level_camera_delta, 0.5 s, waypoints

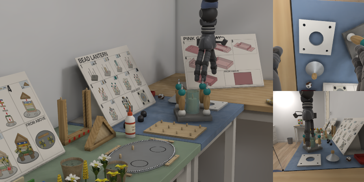R 307 387 1980, 0 100 -1, -47 -1 -88, 152, tips 0 -92 177, 15 90 178, -15 91 178. Base. Camera 538, 0 23 97, 100 2 0

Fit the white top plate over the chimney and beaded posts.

R507557506501502500500t500500500i500501500m500500500 B500500500
